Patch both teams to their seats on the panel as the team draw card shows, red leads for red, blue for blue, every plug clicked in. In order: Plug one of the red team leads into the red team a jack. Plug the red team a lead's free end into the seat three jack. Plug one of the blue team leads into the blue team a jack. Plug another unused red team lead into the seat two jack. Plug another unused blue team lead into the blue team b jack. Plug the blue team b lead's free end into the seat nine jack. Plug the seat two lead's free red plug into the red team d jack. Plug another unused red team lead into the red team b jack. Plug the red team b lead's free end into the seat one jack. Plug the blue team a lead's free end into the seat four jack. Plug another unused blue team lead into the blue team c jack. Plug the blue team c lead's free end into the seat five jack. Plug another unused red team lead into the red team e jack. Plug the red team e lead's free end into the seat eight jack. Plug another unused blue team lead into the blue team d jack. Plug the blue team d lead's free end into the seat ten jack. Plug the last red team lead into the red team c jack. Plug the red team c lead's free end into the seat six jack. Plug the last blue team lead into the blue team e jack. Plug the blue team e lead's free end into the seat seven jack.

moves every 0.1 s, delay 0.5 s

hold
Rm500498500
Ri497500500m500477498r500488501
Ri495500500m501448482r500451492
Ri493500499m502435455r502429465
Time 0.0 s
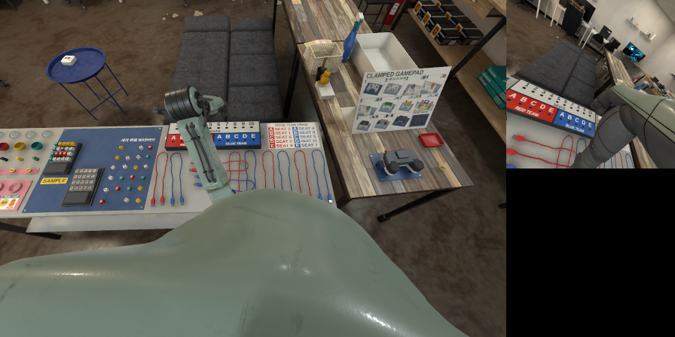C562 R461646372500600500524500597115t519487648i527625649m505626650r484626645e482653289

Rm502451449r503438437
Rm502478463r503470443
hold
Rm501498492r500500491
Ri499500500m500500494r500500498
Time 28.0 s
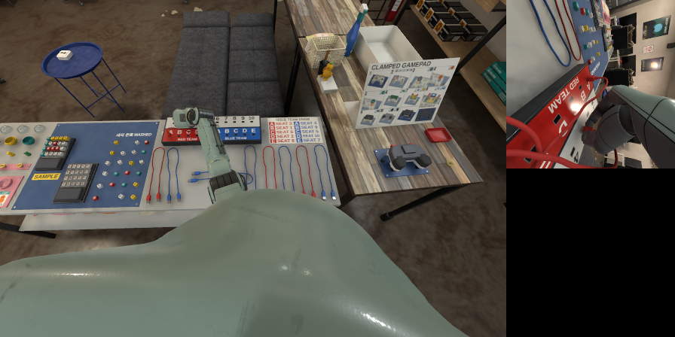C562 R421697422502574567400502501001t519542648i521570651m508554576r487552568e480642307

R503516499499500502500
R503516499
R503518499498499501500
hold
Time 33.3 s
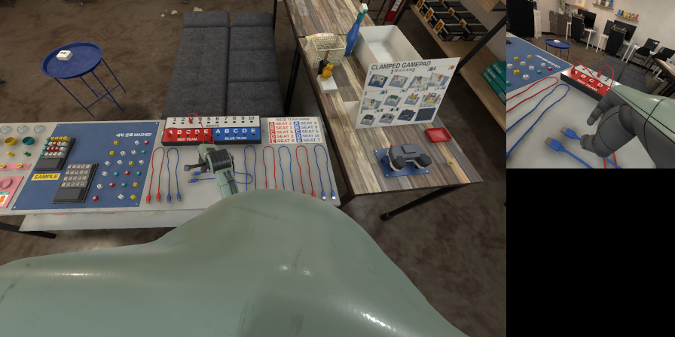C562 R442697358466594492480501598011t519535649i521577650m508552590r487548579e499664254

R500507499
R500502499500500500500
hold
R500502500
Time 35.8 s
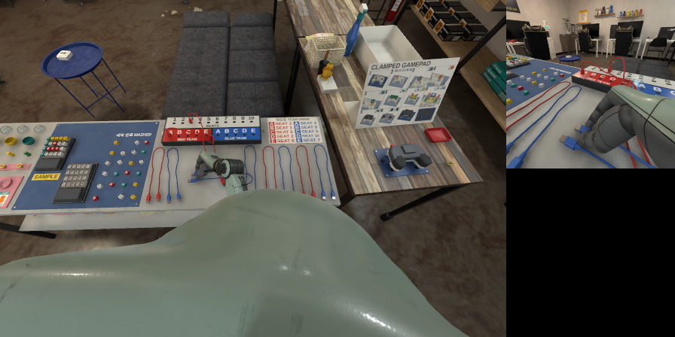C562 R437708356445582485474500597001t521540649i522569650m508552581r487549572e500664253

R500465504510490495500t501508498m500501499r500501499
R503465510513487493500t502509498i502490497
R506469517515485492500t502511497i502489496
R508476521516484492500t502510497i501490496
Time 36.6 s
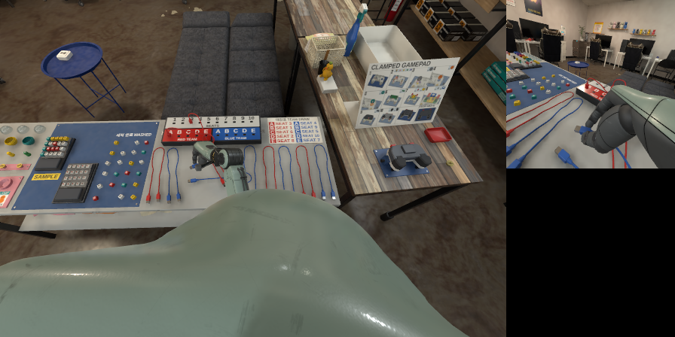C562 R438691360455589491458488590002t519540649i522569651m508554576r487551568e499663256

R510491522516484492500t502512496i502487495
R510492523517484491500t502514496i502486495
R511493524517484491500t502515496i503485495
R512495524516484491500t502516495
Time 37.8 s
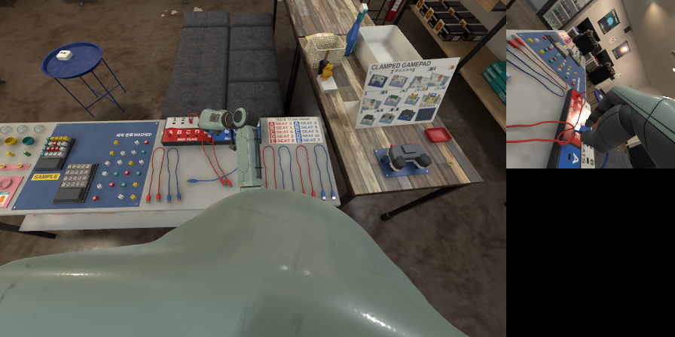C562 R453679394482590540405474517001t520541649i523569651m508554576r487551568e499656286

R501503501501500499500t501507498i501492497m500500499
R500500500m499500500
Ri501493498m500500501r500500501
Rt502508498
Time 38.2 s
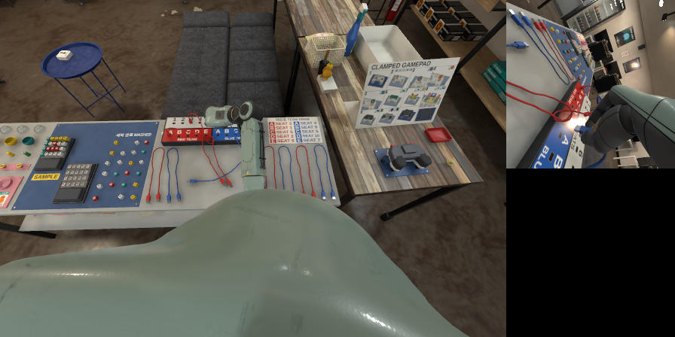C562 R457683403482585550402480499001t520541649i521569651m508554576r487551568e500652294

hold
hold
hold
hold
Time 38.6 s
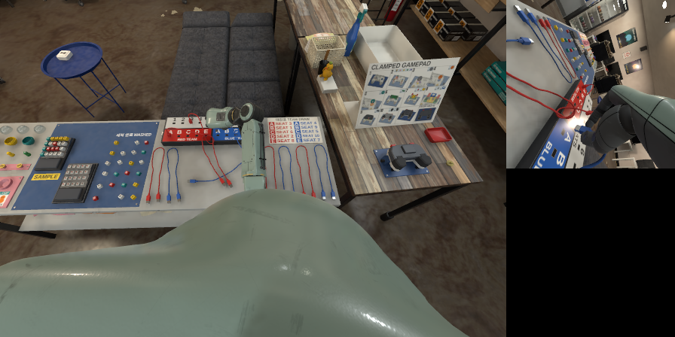C562 R458684403483584551402481499002t520540649i521569650m508554576r487551568e500652294

R499505501500500501500
R499511501
R499514502500501501500
R499515502t500507498i501492497m500500501r500500501
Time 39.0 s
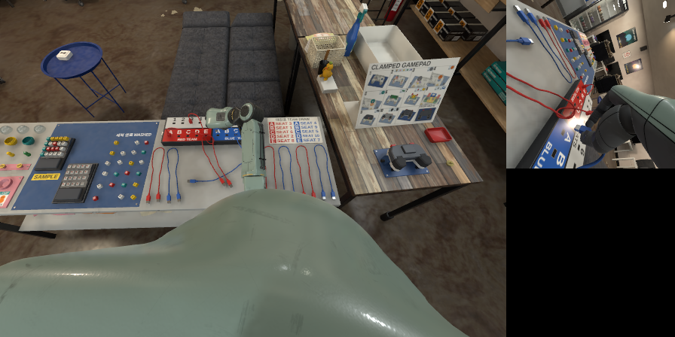C562 R458684403483584551402481499002t521540649i521570651m508554577r487551568e500652294

R500514501
R500512501
R500509500
R500505500
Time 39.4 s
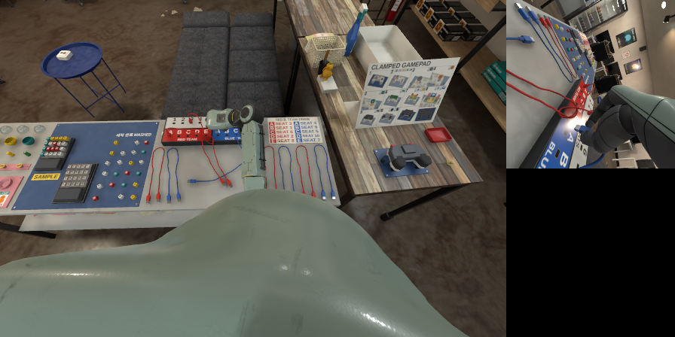C562 R457687404482584551402480499002t521541649i521570651m508554577r487551568e500652294

R502503501
R503502503
R503502503501500499500i502491497
R502502503502499497500t501509498i502489497m500500499r500500499
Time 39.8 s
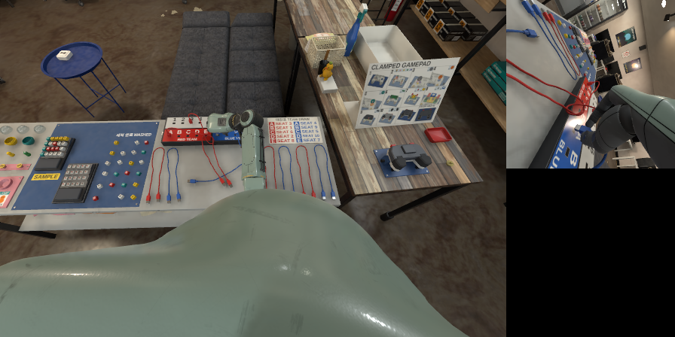C562 R457693404482584551402480499002t521540649i521569650m508554578r487551569e500652294

R499501500506497494500t500508498i501491497
R497502497511495491500t500509498i501490497m500500498r500500498
R497503494515494490500t500510497i502488496
R497505493516494492500t500512497i502487496
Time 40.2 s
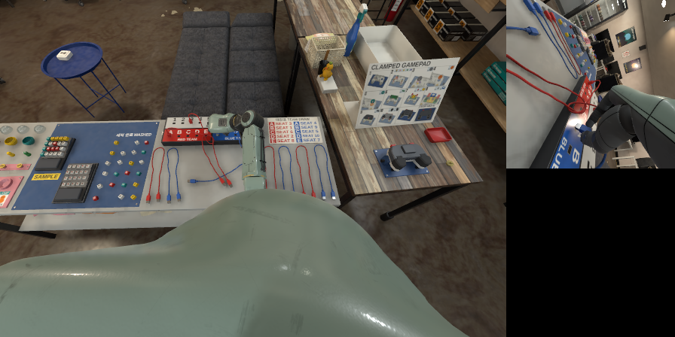C562 R458694405482584552402480499002t521540649i521570650m508554578r487551569e500652295

R497506493513496495500t500513496i503485495
R498507493510500497500t500514496i503484495
R497508494506507497500
R496508495503513498500
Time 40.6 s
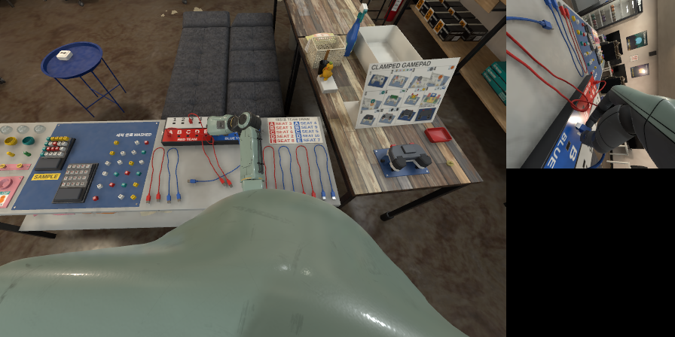C562 R458694405488578561401491492002t522541649i521570650m508554577r487551568e499653292

R496506498497515499500
R498503500491513500500
R501503502490505500500
R503503501493497500500t504514496
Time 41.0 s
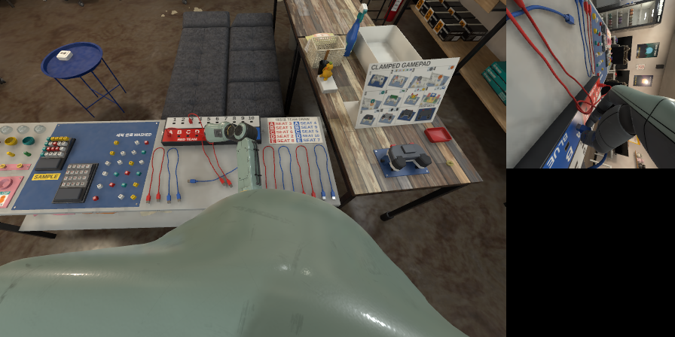C562 R457695403492567574401500489001t521542649i522570651m509554576r487551567e498657283

R505501501496495501500
R506501500498496500500
R505501500500498500500
hold
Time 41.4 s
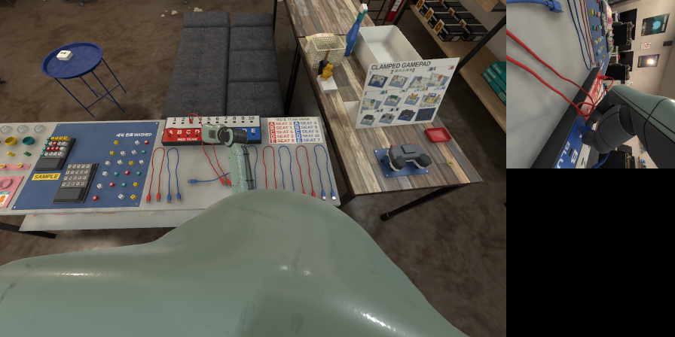C562 R456696402506571570400501508001t519541649i522569651m509554576r487551567e496659278

hold
R500502500t502516494i503477491m500500501r500500501
R498503500t504529488i506465483
R499504500499500501500t506541480i509456475
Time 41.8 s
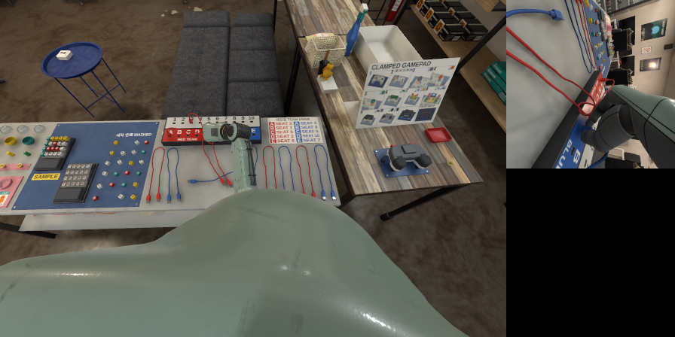C562 R457697402502574567400501501001t521543649i522571651m509554576r487551567e497658282

R500506500t506542479
R501508500499500501500m500500499r500500499
R502511499499500502500i510456475
R502512499499500503500t506542479
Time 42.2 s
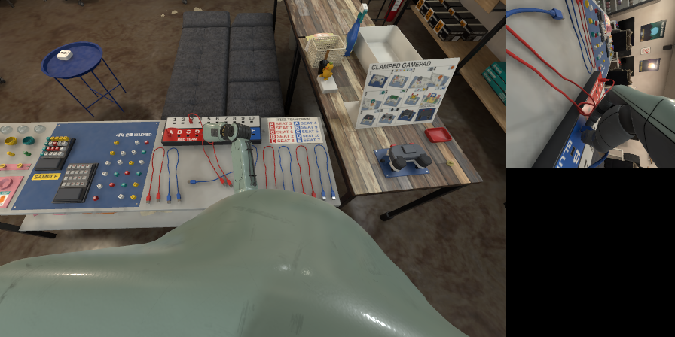C562 R456697402501574567400501501001t521542649i521570651m509554576r487551568e497658282

R502514499499500502500
R502516499499500502500
R502518499
hold
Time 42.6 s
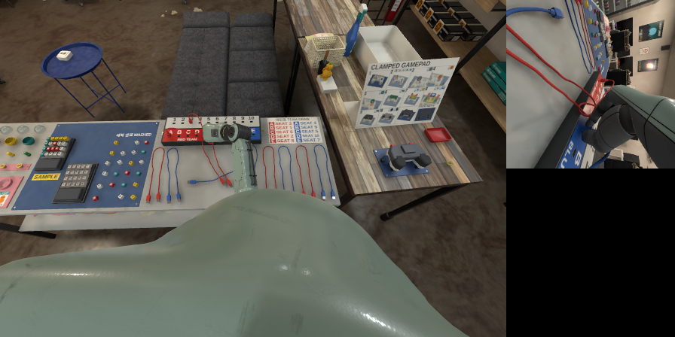C562 R456698402499574567400498501000t519543648i521569650m509554576r487551568e497658283

hold
R500512500t509540480i509455475
R500508500t508530487i507466484m500500502r500499503
R500504500t505508497i502488495m500499505r500497507
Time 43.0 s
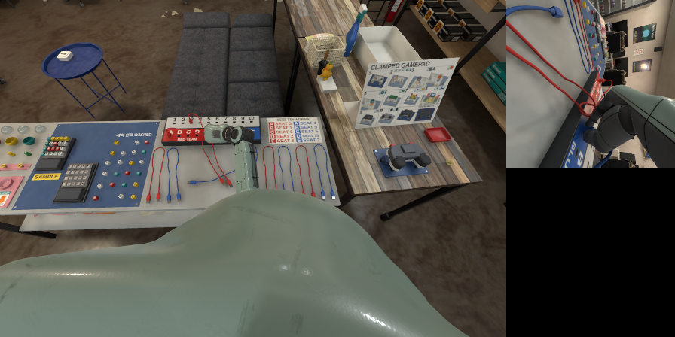C562 R456699403496573568400494501000t516545647i521570651m509554576r487551567e498658282

R500501500t504493501i499505499m499499511r500499509
R500499500t504490501i499507499m499499507r500500508
R500496499499500500500t504490502i499507500r500500506
R501489497i499506500m500500503r500499504
R501484493t500499500i500502500
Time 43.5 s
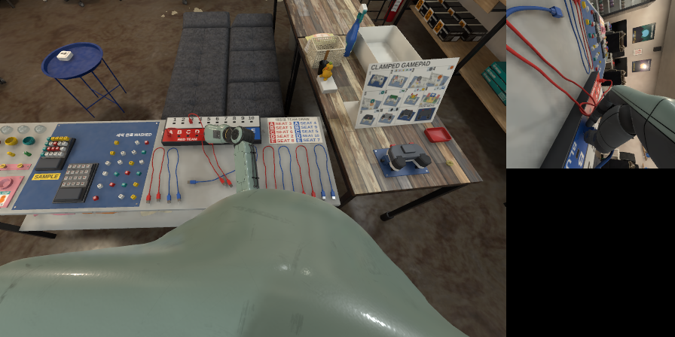C562 R456699402496574568400494501000t515544647i521570651m509554577r487551569e498658282

R501479488i500499500
R501472484i500499500m500500503
R501465479m500500502
R500460475499500500500
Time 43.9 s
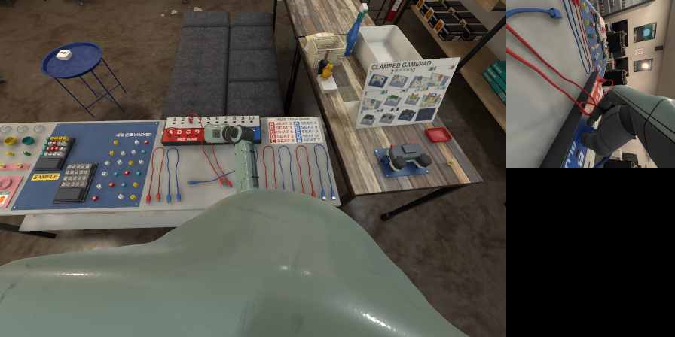C562 R456698401497575567400494501010t519536648i521576650m508552585r487550578e498658281

R495457474494498499500
R487460474489496498500
R472473475485495497500
R458487476482494496500
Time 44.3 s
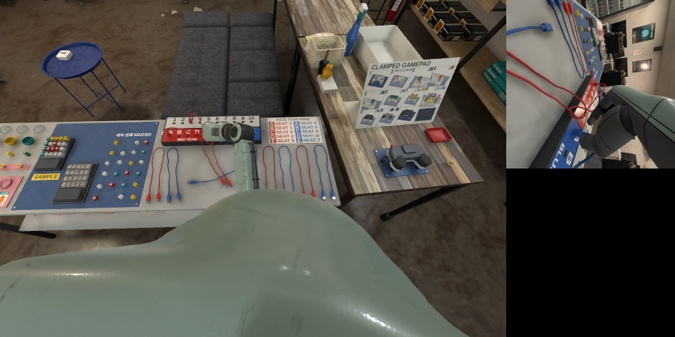C562 R457688396497574567400494501011t520535649i521578650m508552588r487549580e498659277

R452494476481493496500
R451497475480493496500
R451499475478493496500
R452500476478492496500
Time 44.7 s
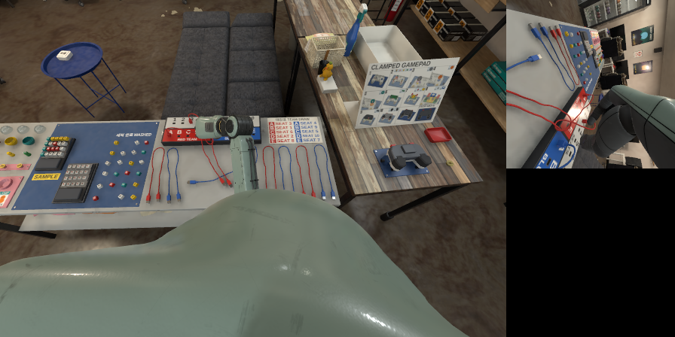C562 R454670385496579561400496499011t520535649i521578650m508552589r487549580e497659277

R451500476479492496500
R451501476479493496500
R452501476480494497500
R454501476483494497500
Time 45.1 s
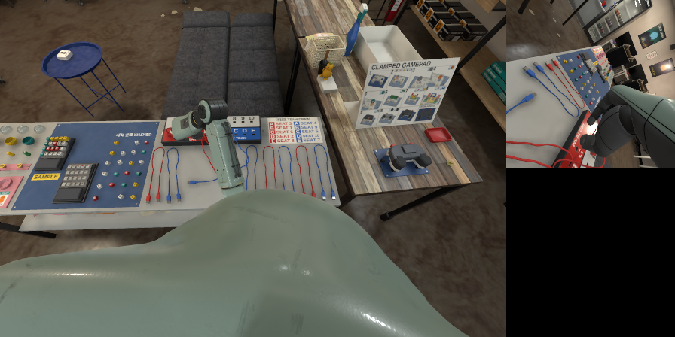C562 R435667372497593536401500490011t520535649i521578650m508552589r487549580e489654288

R458500478486495498500
R463500480488496499500
R469500484492497499500
R476500487495499500500
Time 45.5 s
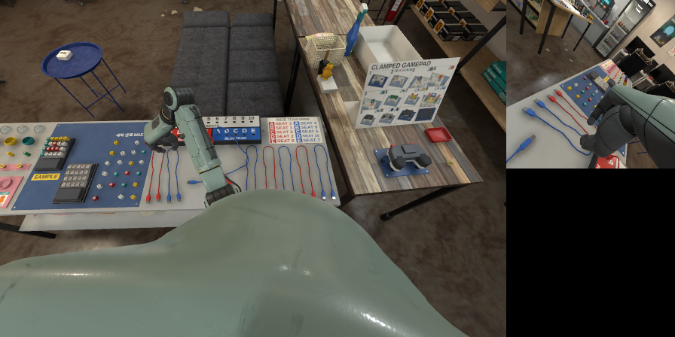C562 R411668359502600500403502477011t520535649i521578650m508552589r487549580e472643302

R487500492
R496500498500500501500
hold
hold
